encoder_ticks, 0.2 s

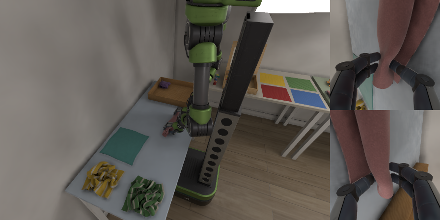R joints -76 -26 87 -14 -60 89, 250 -90 835, 79 -8 -61, 61 -6 79, 11, tips 0 -14 146, 12 14 147, -12 14 147. L joints -64 -29 88 -13 -53 66, 267 96 835, 78 -8 -61, -61 6 -79, 13, tips 0 14 144, 12 -16 147, -12 -16 147. Torso joints 840. Base. Camera -20 869 1760, 27 -70 -66, -93 -36 0
1187,1752,3034,1889,1369,3056,11,0,-14,146,12,14,147,-12,14,147,1320,1717,3051,1902,1441,2793,13,0,14,144,12,-16,147,-12,-16,147,840,0,0,2048

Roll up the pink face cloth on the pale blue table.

1187,1752,3034,1889,1369,3057,9,0,-13,145,12,12,146,-12,12,146,1319,1717,3051,1901,1441,2795,0,0,12,144,12,-13,146,-12,-11,145,840,0,0,2048
